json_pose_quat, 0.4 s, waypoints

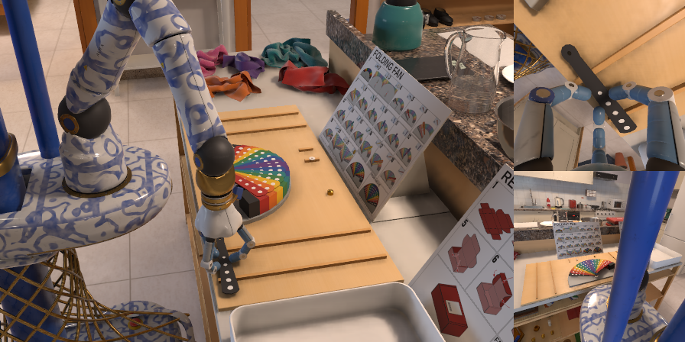R 308 -290 816, 0 0 -100, 44 -90 0, 29, tips 0 -22 133, 21 12 133, -19 10 133. Base. Camera 216 -1170 1573, 16 84 -52, 98 -20 -2
{"arm": {"position": [0.308, -0.290, 0.816], "rotation": [0.000, -0.974, -0.227, -0.001], "gripper": 0.029, "thumb": [0.000, -0.022, 0.133], "index": [0.021, 0.012, 0.133], "middle": [-0.019, 0.010, 0.133]}, "base": [0.000, 0.000, 0.000]}

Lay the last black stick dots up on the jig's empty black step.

{"arm": {"position": [0.309, -0.290, 0.820], "gripper": 0.011, "thumb": [0.000, -0.018, 0.130], "index": [0.014, 0.008, 0.130], "middle": [-0.014, 0.008, 0.129]}}
